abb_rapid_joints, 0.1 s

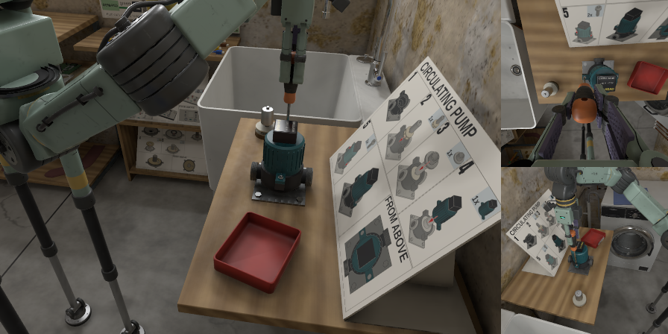R joints 12 121 -71 86 -59 108 71, 596 299 240, 0 0 -100, 23 -97 0, 31. Torso joints 602. Base. Camera 790 -364 511, -31 74 -60, 92 40 2
MoveAbsJ [12.3,120.7,-71.0,85.8,-59.2,108.5,70.8], vmax, fine, tool0;
g_MoveTo 31.1;
Set_torso [602.1];
Set_base [0.0,0.0,0.0];

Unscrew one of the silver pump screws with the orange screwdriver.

MoveAbsJ [12.7,121.4,-71.5,85.8,-58.5,108.0,100.5], vmax, fine, tool0;
g_MoveTo 21.6;
